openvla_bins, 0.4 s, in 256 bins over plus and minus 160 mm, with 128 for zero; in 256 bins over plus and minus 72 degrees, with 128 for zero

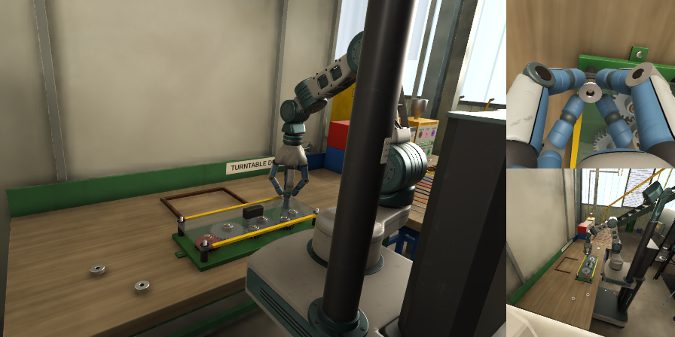R 114 73 1024, -6 95 30, -4 30 -95, 24, tips 0 -21 158, 21 0 158, 0 22 159, -22 0 158. Base. Camera 443, 6 -95 -30

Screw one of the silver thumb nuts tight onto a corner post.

128 129 128 123 209 153 11 128 138 122 113 128 120 128 112 119 144 128 119 128 128 128
